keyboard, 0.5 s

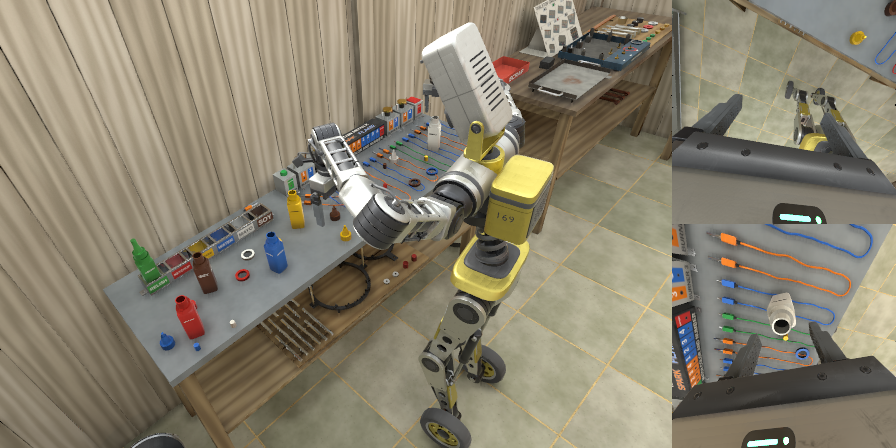R 338 907 1733, 1 100 0, 94 -1 -33, 67. L -70 735 914, 0 100 0, 59 0 81, 110. Base. Camera 1095, -6 65 76, 100 9 0

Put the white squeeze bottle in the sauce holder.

R> f7
